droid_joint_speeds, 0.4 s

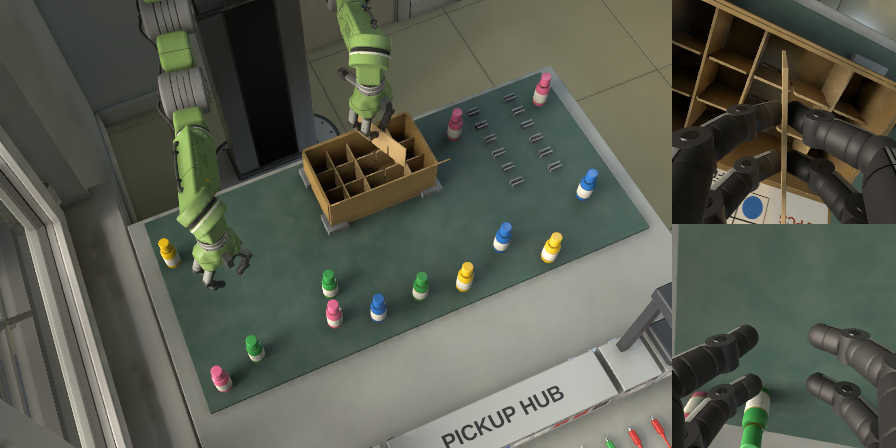R joints 11 17 37 49 133 130 17, 586 -292 155, 0 0 -100, -26 96 0, 31, tips 19 -23 146, 18 23 147, -18 23 146, -18 -24 147. L joints -13 -29 66 81 108 162 53, 411 123 200, 0 0 -100, -38 92 0, 0, tips 18 6 145, 18 -6 145, -18 -6 146, -18 7 146. Torso joints 816. Base. Camera 1333 -285 1647, -45 15 -88, 39 92 -4

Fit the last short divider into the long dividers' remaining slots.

[0.00, 0.00, 0.00, 0.00, 0.00, 0.00, 0.00, 0.75, 0.000, 0.000, 0.000, 0.000, 0.000, 0.000, 0.000, 0.000, 0.000, 0.000, 0.000, 0.000, 0.01, 0.02, -0.18, -0.01, 0.43, -0.48, 0.29, 1.00, 0.000, 0.000, 0.000, 0.000, 0.000, 0.000, 0.000, 0.000, 0.000, 0.000, 0.000, 0.000, 0.001, 0.000, 0.000, 0.000]
